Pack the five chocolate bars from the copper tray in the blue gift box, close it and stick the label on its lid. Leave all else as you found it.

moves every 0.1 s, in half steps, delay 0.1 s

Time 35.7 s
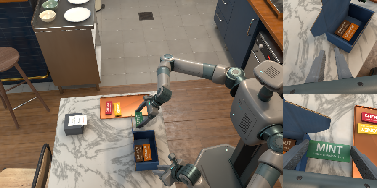C549 R488828486443582495490499600109e536788572 L512807398453577544568500573024e600809334

R514494363498500500500
R508496362e465494364
R506496363
R504496363
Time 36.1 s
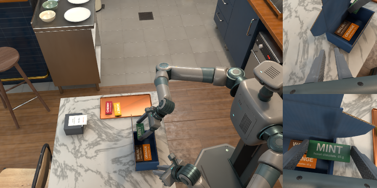C549 R490828464444582495491500600109e530788551 L512807398453577544568500573024e600809334

R504496370
R504498406
R504498448
hold
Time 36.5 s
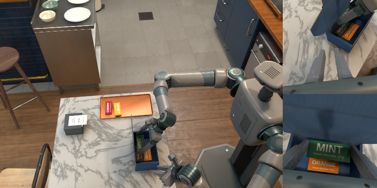C549 R490828447443582495491500600109e528787534 L512807398453577544568500573024e600809334

hold
hold
R502498501500502500500
hold
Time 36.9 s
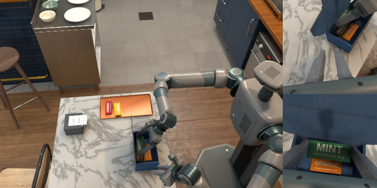C549 R490828446443582495491500600109e528787534 L512807398453577544568500573024e600809334

hold
hold
R497534503
R490570502
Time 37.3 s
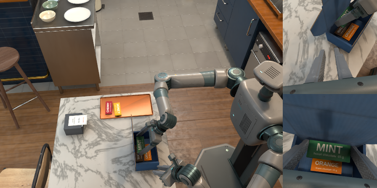C549 R490829446443582495491500600109e528787533 L513807398453577544568500573024e600809334

R486600503
R484604504
R490590502
R496566501500500500515
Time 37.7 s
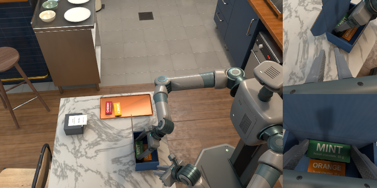C549 R488845446443582495491500600109e529797534 L512807398453577544568500573024e600809334

R500538502
hold
hold
hold
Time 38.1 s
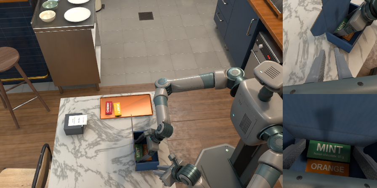C549 R487850446443582495492500600124e530800534 L513807398453577544568500573024e600809334

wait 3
R501498504
hold
R499498504
R501498504
hold
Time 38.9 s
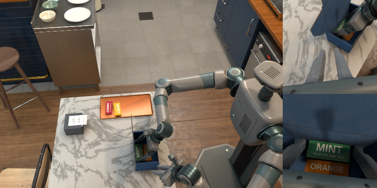C549 R487850446443582495492500600124e530800534 L512807398453577544568500573024e600809334

hold
R513456503
R524414505
R531378509
R536376520e492430508
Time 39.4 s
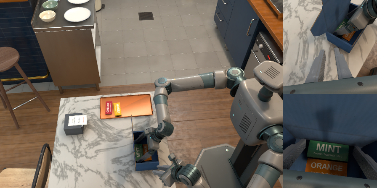C549 R489842447443582495492500600124e529795534 L512807398453577544568500573024e600809334

R528408557e497448546
R521446596500500500500e504472585
R514476626e512490618
R511486639
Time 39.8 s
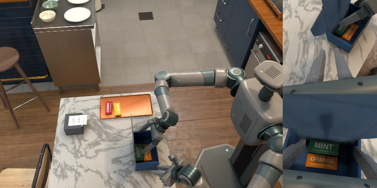C549 R493829456443582495491500600124e529788546 L513807398453577544568500573024e600808334

R512490643
R510492644
R503494643
R493498642
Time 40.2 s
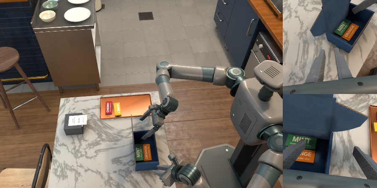C549 R495827478443582495491500600124e534788568 L512807398453577544568500573024e600808334

R472504634
R452508627e555496608
R429516614
R411520601500502500500
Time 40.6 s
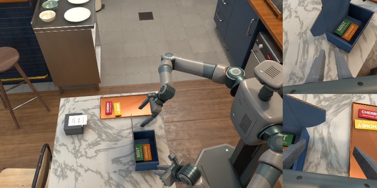C549 R490828500443582495491500600124e543788587 L513807398453577544568500573024e600809334

R398524590
R392526581500504500500
R388526580
R387526576
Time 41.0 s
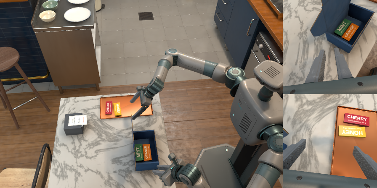C549 R474832514444583495492500600124e548790594 L512807398453577544568500573024e600809334

R387526578502502500500
R387528576e493502489
R387526576500502500500
R392524573500502502500
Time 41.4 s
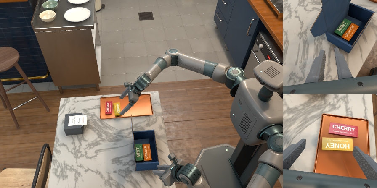C549 R455837527445583496493500600124e548790593 L512807398453577544568500573024e600808334

R422518554
R458510529500502502500
hold
hold
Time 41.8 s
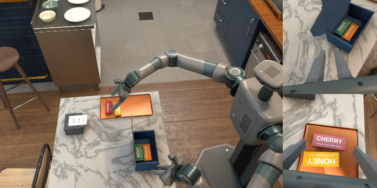C549 R443840535445583497494500600124e546791591 L512807399453577544568500573024e600808334

hold
hold
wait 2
R501496496
hold
